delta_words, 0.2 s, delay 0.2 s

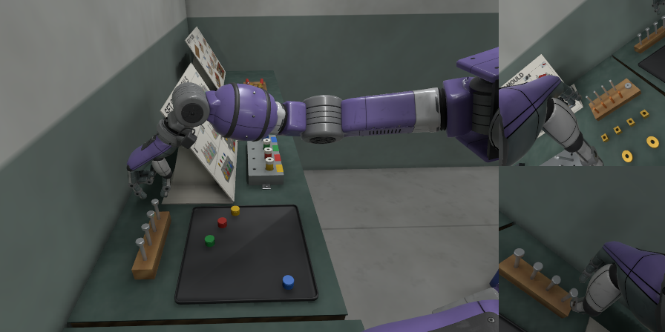R -219 410 533, 0 100 0, -99 0 -11, 17, tips 15 25 124, 15 69 125, 6 43 75, -10 40 66. L 99 284 89, 0 100 0, 100 0 1, 96, tips 15 12 123, 21 -106 124, 4 -106 125, -13 -107 122. Base. Camera 516, -1 54 84, 100 1 0

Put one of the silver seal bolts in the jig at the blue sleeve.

R left 1 down 13 near 1 tipaway 0 close 5t500504500i500496500m500500500r500500500 L right 0 B500500500
